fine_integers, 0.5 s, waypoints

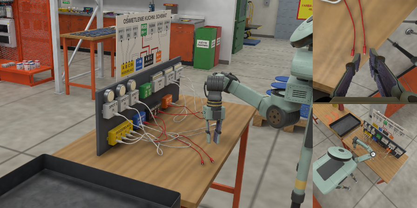R 485 207 100, -7 10 -99, -82 -58 -1, 22. Base. Camera 129 1572 729, 40 -86 -32, -90 -43 3
48452,20722,10021,-27294,14152,1642,2171,0,0,0

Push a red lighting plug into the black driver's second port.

48488,20949,2210,-27251,14388,1576,2169,2,17,0
